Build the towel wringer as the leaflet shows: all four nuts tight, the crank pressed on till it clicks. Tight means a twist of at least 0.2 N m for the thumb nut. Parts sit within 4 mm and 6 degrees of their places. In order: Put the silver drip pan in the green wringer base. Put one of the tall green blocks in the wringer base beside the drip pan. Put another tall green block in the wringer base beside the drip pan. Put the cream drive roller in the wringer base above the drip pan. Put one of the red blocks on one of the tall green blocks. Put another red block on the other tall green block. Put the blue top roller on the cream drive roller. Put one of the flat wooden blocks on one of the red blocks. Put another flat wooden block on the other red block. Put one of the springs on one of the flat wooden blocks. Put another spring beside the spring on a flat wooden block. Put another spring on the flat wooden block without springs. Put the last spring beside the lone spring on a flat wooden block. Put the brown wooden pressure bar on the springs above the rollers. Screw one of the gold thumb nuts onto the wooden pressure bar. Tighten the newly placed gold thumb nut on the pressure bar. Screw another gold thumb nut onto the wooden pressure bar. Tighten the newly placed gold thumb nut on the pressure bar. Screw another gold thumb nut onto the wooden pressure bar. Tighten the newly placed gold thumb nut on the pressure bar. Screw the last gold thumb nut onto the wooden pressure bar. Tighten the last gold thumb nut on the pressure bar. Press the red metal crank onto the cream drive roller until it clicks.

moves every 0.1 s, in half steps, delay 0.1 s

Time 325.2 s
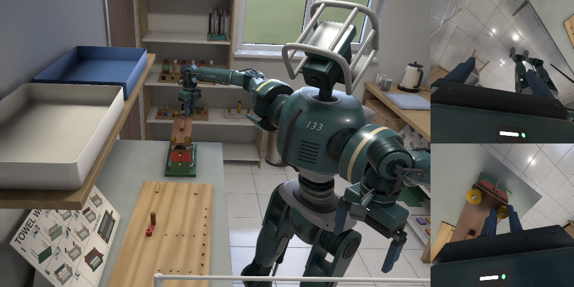C527 R478673655501600500573499569024e548619631 L585628390500600499447500585110e657594394

R498500499500524500500
hold
hold
R498500499500540500500e498508499
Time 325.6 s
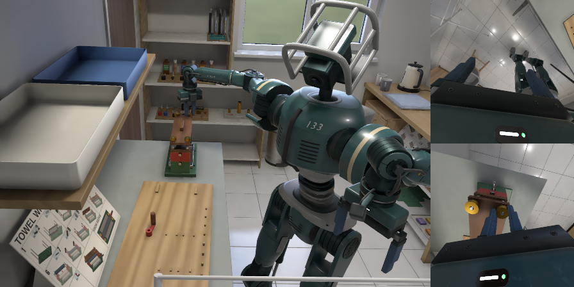C527 R478673655501600500589499545024e548619631 L585629390500600499447500585110e657594394

R498500499500582500500
R498500499500602500500
R498500499500602500500e498508499
R498500499500602500500
